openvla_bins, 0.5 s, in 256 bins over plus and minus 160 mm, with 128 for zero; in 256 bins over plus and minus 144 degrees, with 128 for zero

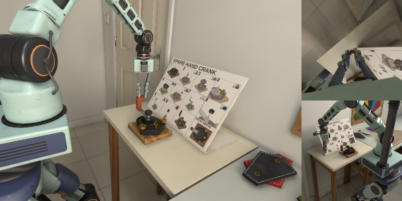R -44 -37 940, -4 92 40, 98 -4 18, 16. Base. Camera 416, 5 -92 -39

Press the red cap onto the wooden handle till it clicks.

126 105 44 127 128 128 0 128 128 128
